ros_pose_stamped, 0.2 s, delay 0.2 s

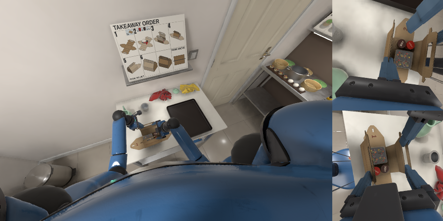R 399 -12 138, 25 46 -85, 93 12 34, 94. L 467 89 121, -1 -43 -90, -99 -13 7, 2. Base. Camera 97 -16 906, 51 -12 -85, -23 -97 0
right_pose: {position: {x: 0.3987, y: -0.0125, z: 0.1383}, orientation: {x: -0.607, y: -0.747, z: -0.268, w: 0.048}}
right_gripper: {position: 0.0940}
left_pose: {position: {x: 0.4669, y: 0.0894, z: 0.1206}, orientation: {x: 0.738, y: -0.638, z: 0.141, w: 0.169}}
left_gripper: {position: 0.0016}
base: {forward: 0.0000, left: 0.0000, turn_left: 0.000}

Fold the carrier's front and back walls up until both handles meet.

right_pose: {position: {x: 0.4190, y: -0.0101, z: 0.1337}, orientation: {x: -0.617, y: -0.745, z: -0.240, w: 0.077}}
left_pose: {position: {x: 0.4464, y: 0.0878, z: 0.1185}, orientation: {x: 0.733, y: -0.644, z: 0.162, w: 0.144}}
left_gripper: {position: 0.0000}
